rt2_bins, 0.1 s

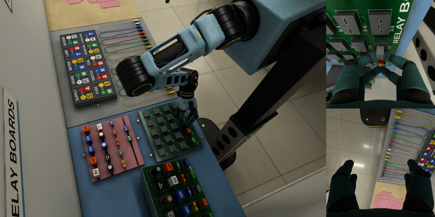R 460 83 1183, 0 0 -100, 0 100 0, 112, tips 19 -66 131, 19 66 131, -19 66 131, -19 -66 131. L 37 272 858, -47 17 -86, -25 -97 -5, 7, tips 19 11 129, 19 -13 130, -19 -5 127, -19 4 127. Base. Camera -224 670 1684, 39 -36 -85, -55 -83 10

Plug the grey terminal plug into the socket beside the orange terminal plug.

0 128 128 128 128 128 128 0 128 128 128 128 128 128 128 128 128 128 128 128 128 128 126 128 128 128 255 128 128 128 128 128 128 128 128 128 128 128 128 128 128 128
